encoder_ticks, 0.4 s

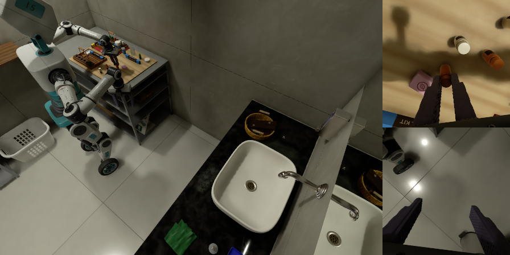R joints 75 105 -61 121 -79 101 -29, 278 -470 1033, 0 0 -100, 74 -67 0, 87. L joints 91 29 -102 88 -99 80 -79, 536 162 894, 14 11 -98, -65 76 0, 18. Torso joints 383. Base. Camera -34 -1420 2007, 42 43 -80, 73 -68 1
2904,3239,1355,3426,1151,3193,1715,87,3086,2376,883,3048,926,2957,1152,18,383,0,0,2048

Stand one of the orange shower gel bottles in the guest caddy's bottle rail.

2904,3239,1355,3426,1151,3193,1716,86,3171,2385,935,3056,997,3050,1129,16,383,0,0,2048
